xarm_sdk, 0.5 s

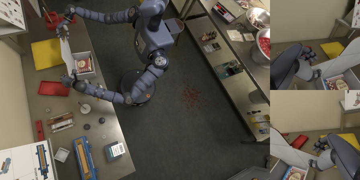R 645 -312 1104, 10 76 -64, 99 -13 0, 28, tips 15 25 125, 21 68 125, 4 68 125, -12 69 121, -28 71 109. L 688 24 1104, -11 -76 -64, -99 14 1, 28, tips 15 -25 124, 21 -68 125, 4 -69 125, -12 -69 121, -28 -71 109. Base. Camera 493 570 2062, -22 -27 -94, -92 36 11
right.set_servo_cartesian([645.0, -312.3, 1104.3, -179.8, -50.2, 82.4])
right.set_gripper_position(251)
right.move_thumb(14.9, 25.1, 124.6)
right.move_index(20.9, 68.3, 125.4)
right.move_middle(4.3, 68.4, 125.4)
right.move_ring(-12.4, 68.8, 121.5)
right.move_little(-27.7, 71.1, 108.9)
left.set_servo_cartesian([688.5, 23.9, 1104.2, 179.2, -50.0, -97.5])
left.set_gripper_position(249)
left.move_thumb(15.2, -25.3, 123.9)
left.move_index(20.9, -68.2, 125.1)
left.move_middle(3.9, -68.7, 124.8)
left.move_ring(-12.1, -68.7, 121.4)
left.move_little(-27.6, -70.9, 109.1)
base.move(0.0, 0.0, 0.0)

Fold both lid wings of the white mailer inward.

right.set_servo_cartesian([645.1, -303.8, 1096.7, -179.8, -50.2, 82.4])
right.set_gripper_position(202)
right.move_thumb(14.9, 30.1, 124.6)
right.move_index(20.9, 64.3, 125.4)
right.move_middle(4.3, 64.4, 125.4)
right.move_ring(-12.4, 64.8, 121.5)
right.move_little(-27.7, 67.1, 108.9)
left.set_servo_cartesian([687.7, 15.7, 1096.9, 179.2, -50.0, -97.4])
left.set_gripper_position(218)
left.move_thumb(15.2, -28.3, 123.9)
left.move_index(20.9, -65.2, 125.1)
left.move_middle(3.9, -65.7, 124.8)
left.move_ring(-12.1, -64.7, 121.4)
left.move_little(-27.6, -66.9, 109.1)
